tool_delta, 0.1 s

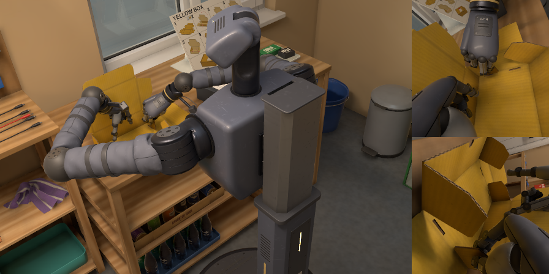R -280 1019 1426, -37 82 44, -77 -1 -64, 0, tips 14 39 124, 23 50 126, 7 50 125, -10 43 56, -22 41 51. L -366 974 1317, -2 100 -2, -38 -3 -92, 68, tips 15 11 123, 16 -101 125, 6 -44 74, -10 -40 66, -22 -39 60. Base. Camera 1064, -4 62 79, 100 6 0

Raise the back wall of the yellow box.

R503498509501502500500t509536480i494479489m498485492r499500499l500501499 L497511469505498506503t500501500i499496499m500500500r500500499l500500500 B500500500
